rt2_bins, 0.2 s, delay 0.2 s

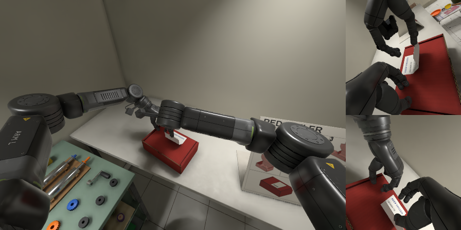R 470 136 967, 6 1 -100, 99 10 6, 31, tips 15 24 124, 24 70 125, 6 70 125, -10 41 66, -21 39 60. L 520 210 906, -4 -11 -99, -14 98 -11, 21, tips 15 -29 124, 24 -64 125, 6 -65 126, -10 -40 66, -21 -39 60. Base. Head 16 38. Camera 98 26 1388, 73 22 -65, 28 -96 -1

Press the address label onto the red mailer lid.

0 119 131 123 128 128 128 172 128 128 128 128 128 128 128 128 128 128 128 128 128 128 128 128 128 128 128 128 128 200 128 128 129 128 128 128 128 128 128 128 128 128 128 128 128 128 128 128 128 128
